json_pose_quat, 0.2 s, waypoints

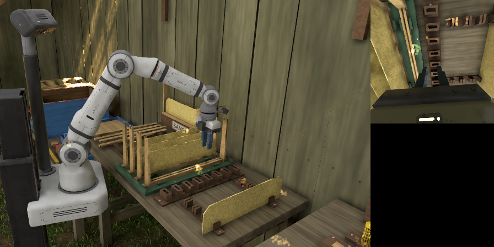R 596 -114 194, 0 0 -100, 28 -96 0, 24. Base. Camera 65 -1247 748, 33 88 -34, 94 -34 3
{"arm": {"position": [0.596, -0.114, 0.194], "rotation": [0.002, -0.990, -0.141, 0.000], "gripper": 0.024}, "base": [0.000, 0.000, 0.000]}

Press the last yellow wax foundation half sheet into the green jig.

{"arm": {"position": [0.618, -0.164, 0.202], "rotation": [-0.001, -0.990, -0.141, -0.002]}}
